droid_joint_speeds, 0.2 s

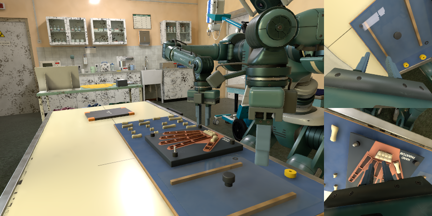R joints 95 18 -104 110 90 -76 61, 361 -11 810, 1 0 -100, -52 85 0, 23. L joints 95 63 -95 89 -88 89 -21, 488 384 868, 0 0 -100, -72 -69 0, 46. Torso joints 291. Base. Camera 783 657 1034, -35 -91 -21, -93 37 -4

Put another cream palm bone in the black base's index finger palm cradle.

[0.09, 0.85, -0.13, 0.63, -0.13, 0.04, 0.31, 0.79, 0.01, 0.00, 0.00, 0.00, 0.00, 0.01, 0.00, 0.58, -0.003, 0.000, 0.000, 0.00]
